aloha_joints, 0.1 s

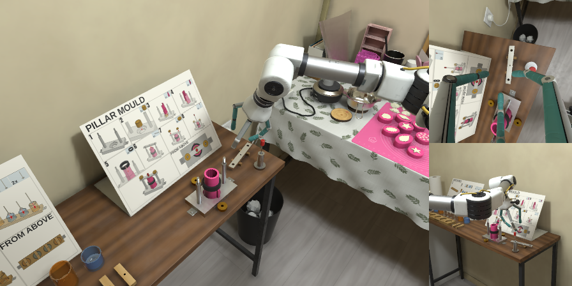R joints 75 82 -68 95 -108 76 45, 562 -532 132, 36 -18 -91, -78 48 -40, 63, tips 0 -38 200, 33 19 199, -33 19 199. Torso joints 340. Base. Camera 279 223 798, 34 -68 -65, -90 -45 0
[1.302, 1.435, -1.189, 1.659, -1.878, 1.322, 0.781, 0.36, 0.000, -0.038, 0.200, 0.033, 0.019, 0.199, -0.033, 0.019, 0.199, 0.340, 0.000, 0.000, 0.000]

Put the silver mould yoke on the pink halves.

[1.285, 1.391, -1.206, 1.496, -1.824, 1.360, 0.284, 0.36, 0.000, -0.038, 0.200, 0.033, 0.019, 0.199, -0.032, 0.019, 0.199, 0.340, 0.000, 0.000, 0.000]
